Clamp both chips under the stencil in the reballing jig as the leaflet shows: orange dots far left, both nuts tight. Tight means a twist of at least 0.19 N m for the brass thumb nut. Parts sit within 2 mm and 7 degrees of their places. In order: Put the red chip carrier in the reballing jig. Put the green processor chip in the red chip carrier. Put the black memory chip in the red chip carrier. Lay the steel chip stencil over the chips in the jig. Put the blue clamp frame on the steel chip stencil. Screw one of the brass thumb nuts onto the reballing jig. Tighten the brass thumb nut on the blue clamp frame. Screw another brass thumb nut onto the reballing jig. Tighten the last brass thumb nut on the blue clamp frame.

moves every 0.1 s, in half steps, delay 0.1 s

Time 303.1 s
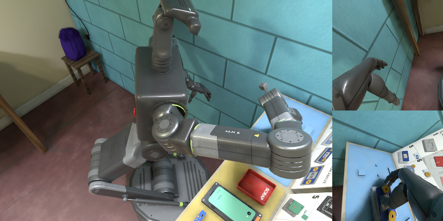C549 R603714402498600498597502525038t515519624i524573625m506572625r490540562l479540555e561635324 L527770501500600500400500492096t515512623i521394624m504394625r487393622l472396602e484669554

R500496498502422500500r500500502l500499502
R500496500502428500500l500500502
R500498500502434500500e493504490
R502498498502438498500
R502498498502440498500
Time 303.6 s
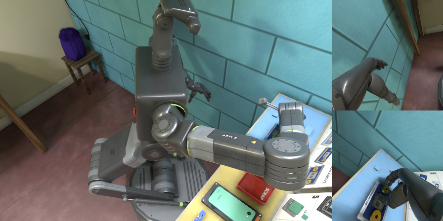C549 R603713402499600498561502579037t515521624i524573625m506572626r490540566l479539559e557633318 L527771501500600500400500492096t515512623i521394624m504394625r487393622l472396602e484669554

R500498498502434500500
R498498498500424500500e516566501
R498498498500416500500
R498498500500404500500
R498500500502390500500e541546564
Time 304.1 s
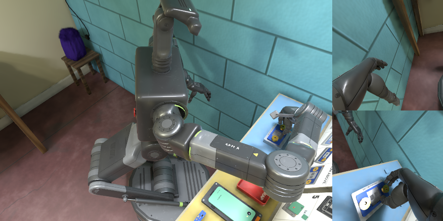C549 R603713402501600498508502600037t515521624i524573625m506572626r490540566l479539559e560646317 L527770501500600500400500492096t515512623i521394624m504394625r487393622l472396602e484669554

R498498500502380500500
R498496500500376500500
R496498500500374500500e542512618
R496500500498374500500
R498498498498376498500
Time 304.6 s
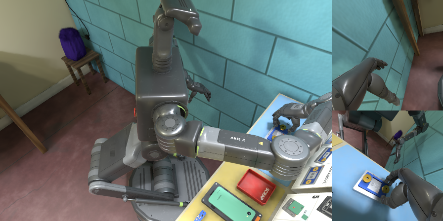C549 R603713401501600501422501563037t515521624i524573625m506572626r490540566l479539559e570655337 L527770501500600500400500492096t515512623i521394624m504394625r487393622l472396602e484669554

R498498498498378498500e515492605
R500496496498388498500
R500496496496408498500
R500498494496440498500
R500498496498472498500
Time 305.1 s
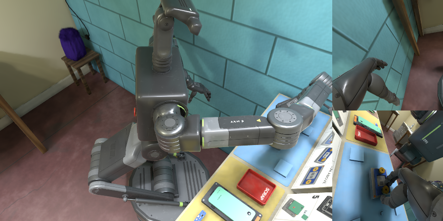C549 R603713401500600502404501473037t515521624i524573625m506572626r490540566l479539559e573654359 L527771501500600500400500492096t515512623i521394624m504394625r487393622l472396602e484669554

hold
hold
hold
Rt500503501i500496500m500495500
Rt500504501i500495500m500494500
Rt500505500i500494500m500494500
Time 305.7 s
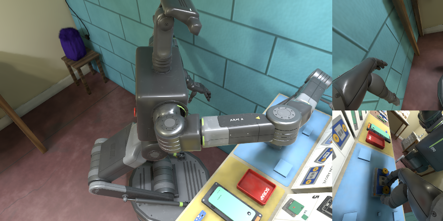C549 R603713401501600501408501461035t515522624i524572626m506571626r490540566l479539559e573654361 L527770501500600500400500492096t515512623i521394624m504394625r487393622l472396602e484669554

Rt500506500i500494500m500494500
Rt500506500i500494500m500494500
Rt500505500i500494500m500494500
Rt500500499i500494500m500499500
Rt500500499i500494500m500499499
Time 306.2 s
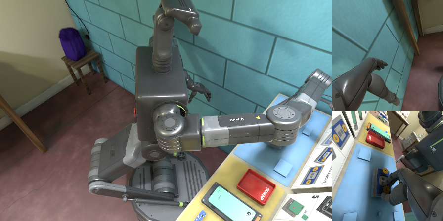C549 R603713401501600501408501461020t515528625i524563626m506563626r490540566l479539559e573653361 L527771501500600500400500492096t515512623i521394624m504394625r487393622l472396602e484669554

R498500498t500509498i499497499m500495498
Rt501517496i499495498m500492497r500500497l500501498
Rt501518495i499494497m500491496l501500497
Rr500500497l501501497
Rt501516496r500500497l501501498
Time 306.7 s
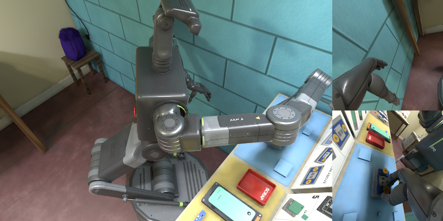C549 R603713401501600501408501462018t515529625i524561626m506562626r490540564l479539558e573654360 L527771501500600500400500492096t515512623i521394624m504394625r487393622l472396602e484669554

Ri498494498m499492497r500500497l500500498
R498498498500508500500r500500497l500500498
R498498498500532500500e499500490
R498498500500562500500r500501497l500501498
R498500500500592500500
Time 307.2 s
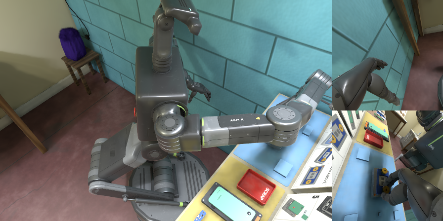C549 R603713401501600501405501469017t515529625i523561625m506562626r490540560l479540554e573654360 L527770501500600500400500492096t515512623i521394624m504394625r487393622l472396602e484669554

R498500498502614500500e494508416
R500498498502624500500i499493498r500501498l500501498
R500498498500624500500t501518494i499492497m500490496e476494387
R500498500500624500500t502520494i499491497m500489496
R500498498500626498500t502521493m500488495r499502499e458480386
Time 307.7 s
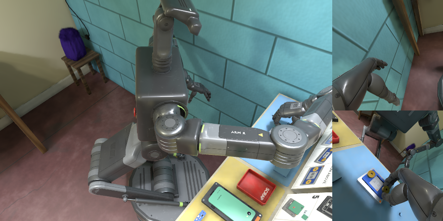C549 R603713401501600499416501555017t515530625i524561625m506562626r490542556l478541551e571655340 L527771501500600500400500492096t515512623i521394624m504394625r487393622l472396602e484669554

R500498498502626498500i498491497m499488495
R500498498502620498500e451462412
R502498498504606498500
R502498498502594498500e468432466
R502498498502582500500
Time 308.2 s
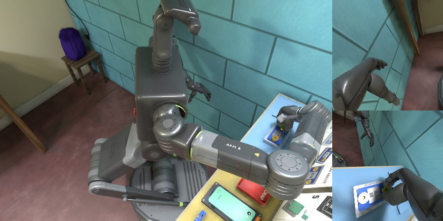C549 R602713402501600498501502600016t515530624i524561625m506562626r490543556l478542551e560648318 L527770501500600500400500492096t515512623i521394624m504394625r487393622l472396602e484669554

R502498498500572500500e485410513 Le502500500
R502498498500562500500
R502498498500558500500e494430530
R500498496500558500500e497470514
R500500496500564500500e504512498
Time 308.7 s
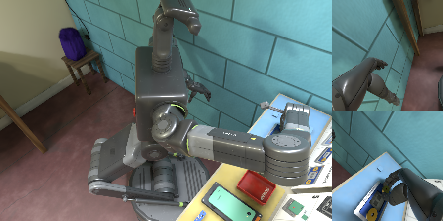C549 R603713403500600498552502585016t515530624i524561625m506561626r490543556l478542551e557629320 L527770501500600500400500492096t515512623i521394624m504394625r487393622l472396602e484669554

R500500496500572500500e512536495
R502498496502580498500
R502498498500594498500
R502498498500610500500e538496570
R502498498500620500500
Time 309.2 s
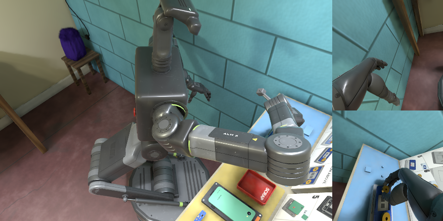C549 R603713403499600499594501534016t515530624i524561625m506561626r490543556l478542551e560633323 L527770501500600500400500492096t515512623i521394624m504394625r487393622l472396602e484668554

R502498496500624500500e540498606
R502498496498626500500
R500498496498624500500e529512605
R500498496498608500500
R498498496500584500500
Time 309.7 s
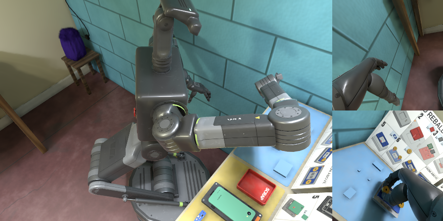C549 R604713402499600501578501438016t514530624i524560625m506560625r490543556l478542551e569634346 L527771501500600500400500492096t515512623i521394624m504394625r487393622l472396602e484669554

R498498496500552500500
R498498496500524502500t506519494m500491496
R498498496500506502500t503509498i499497499m500496498
R498498496500496502500t501500500i500501500m499500500
R498498496500478502500t500499500m500501500
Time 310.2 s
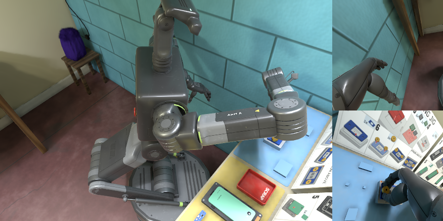C549 R605713402499600500548501412016t512530624i524560625m506561626r490543556l478542551e571637354 L527770501500600500400500492096t515512623i521394624m504394625r487393622l472396602e484669554

R498498496500458502500t501499500i500502500m500502500e493484476
R498500498502428500500t500499500i500502500m500503500
R498498498502402500500t500497500i500504500m500504500e480478429
R498500498500384500500t501492499i500510500m500510500r500498504l500499504
R498498498500376500500t502493499r500499505e467490400
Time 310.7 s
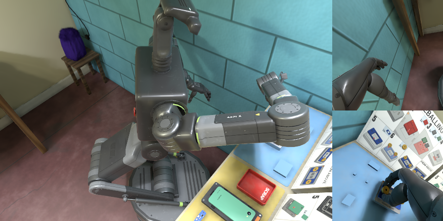C549 R604713402499600500580501440023t512526625i524563625m506565626r490543556l478542551e568634345 L527771501500600500400500492096t515512623i521394624m504394625r487393622l472396602e484669554

R498500500500376500500t502497500r500498506l500499503
R498498500502378500500m501502500r500499505l501499505e461504404
R498498500502390500500r500499504l501499504
R498496498502406500500r500499503l501499504e467488450
R500496500502418502500r500500502
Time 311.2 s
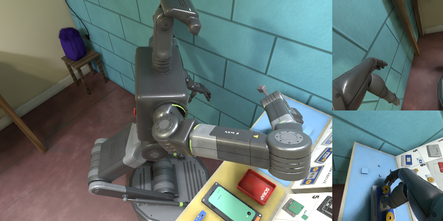C549 R603714402499600498594502535037t514520624i524572625m506573626r490541564l478539558e560633323 L527771501500600500400500492096t515512623i521394624m504394625r487393622l472396602e484669554

R500498500502424502500t501501500
R502496500502430500500r500500501
R502498498502436498500e499544476
R502498498502438498500e505572474
R500498498502436500500e507592476
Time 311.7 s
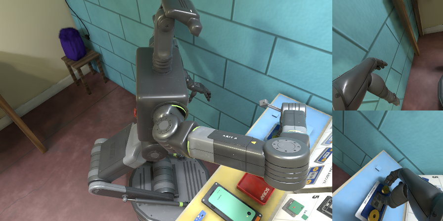C549 R603713403500600498555502583037t515521624i524572625m507573626r490540566l479539560e557635318 L527770501500600500400500492096t515512623i521394624m504394625r487393622l472396602e484669554

R498500498502430500500
R498498498502444500500
R500496498502468500500
hold
hold
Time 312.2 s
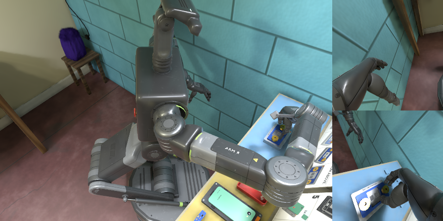C549 R603713402500600499513501599036t515521624i524572625m507573626r490540566l479539560e559650315 L527770501500600500400500492096t515512623i521394624m504394625r487393622l472396602e484669554

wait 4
R500500498
hold
hold
hold
R496498500t500504500i500497500m500496500
R494498500t500505500i500496500m500494500
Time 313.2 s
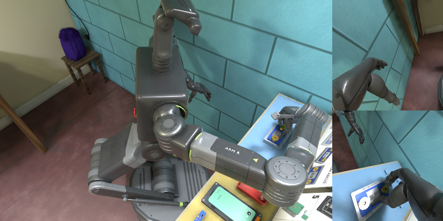C549 R603713402500600499512501599036t515521624i524572625m507573626r490540566l479539560e559650316 L527770501500600500400500492096t515512623i521394624m504394625r487393622l472396602e484669554

Rt500505500i500496500
Rt500505500i500496500m500494500
Rt500504500i500496500m500494500
R498500498500504500500t500504500i500496500m500494500
R498498498500516500500t500499500i500496500m500494500
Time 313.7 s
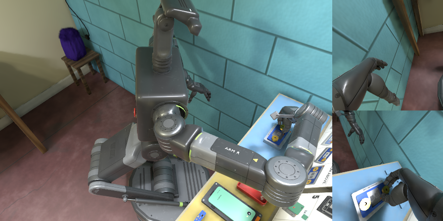C549 R602713402500600499512501599024t515527625i524567625m507565626r490540566l479539560e559650316 L527770501500600500400500492096t515512623i521394624m504394625r487393622l472396602e484669554

R498498498500532500500i500496500m500499499
R498498498500548500500i500496500e490460495
R498500498500560500500i500495500
R498500498500566500500t501512497i499496499m499493498r500500499l500500499
R498500500500568500500t502523493i498492497m499488496r500500497l501500497
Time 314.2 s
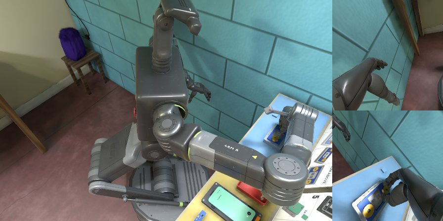C549 R603713403500600499540501592020t515527625i524561626m507563625r490540566l479539560e557644314 L527770501500600500400500492096t515512623i521394624m504394625r487393622l472396602e484668554

R498500500500568500500t503530489i497488495m499484494
R498498502500568500500t503525490r500500497l501501497
R500498504500568500500t504525490m499486494r500500497l501500497
R500498502500566500500i498490496r500500497l500500498
R500498502500556500500t506526489i498490496m500485493r500500497l500500498e518498529
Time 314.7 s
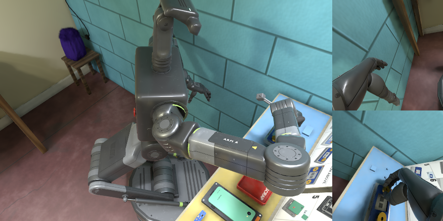C549 R603714403499600499583501556009t512534623i523557624m505559625r490540562l479539556e558638318 L527770501500600500400500492096t515512623i521394624m504394625r487393622l472396602e484669554

R500496502500542498500i498490496r500501497l500500498
R500498502500524500500t507527489i497489496m501485493l500501498
Rt508527489r500501497l500501498
Rt509527489
Ri498487495m497486493r500501498l500501499
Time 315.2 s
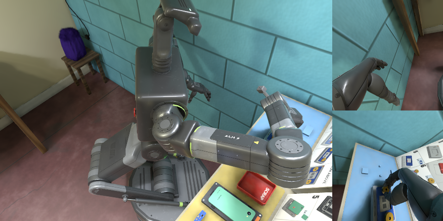C549 R604714403500600499596501529008t510534623i523558625m508557625r490541558l479540552e561637322 L527770501500600500400500492096t515512623i521394624m504394625r487393622l472396602e484669554

hold
R494498506t505515496i499493498m498493497
Rt501500500i499500500m501500500r500499501l500499500
Rt501500500i499500500m501500500
Rt501500499i499501499m501501499
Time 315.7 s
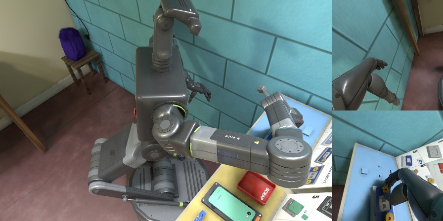C549 R604713403500600499596501529012t509531624i524559626m507558626r490542556l479541551e561637322 L527770501500600500400500492096t515512623i521394624m504394625r487393622l472396602e484669554

Rt501499499i500503499m501502499l500500501
Rt502498500i500504500m501504499r500500501
Rt504492500i500509500m500510499r500499504l500499504
Rt505488501i500510501m499514500r500499503l500499502
Rt504492501m498510500r500501504l500499505
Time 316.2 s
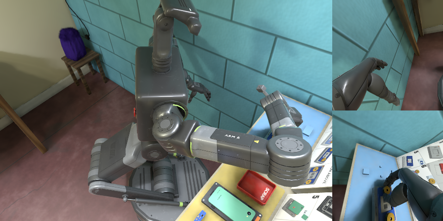C549 R603713404499600499596501529022t511528623i523564625m509564625r490541559l479540553e561637323 L527770501500600500400500492096t515512623i521394624m504394625r487393622l472396602e484669554

Rt502497500i500504500m498503500r500501504
R500498498t501501500m499499500r500500504
Rr500499503l501500502
hold
Rr500500501l500500501
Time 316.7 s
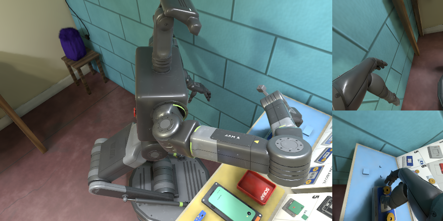C549 R603713404499600499596501529037t515521624i523572625m507573625r490540565l479539559e561637323 L527770501500600500400500492096t515512623i521394624m504394625r487393622l472396602e484669554

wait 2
R500498496500480500500
R500498496500460500500
R500498494500440500500e480494469
R500498494500432500500e483482481
R500498496502428500500
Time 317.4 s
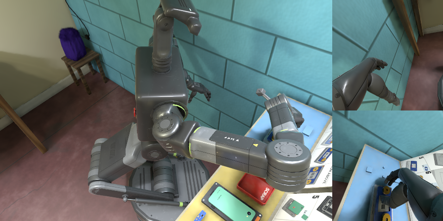C549 R603714403499600498587502550037t515521624i523572625m507573625r490540566l478539559e559637319 L527771501500600500400500492096t515512623i521394624m504394625r487393622l472396602e484669554

R502496498502430500500
R500496498502432498500e499542482
R500496500502432498500e503574478
R498500496500434500500e507586486
R498500496500436500500t500501500i500499500m500498500
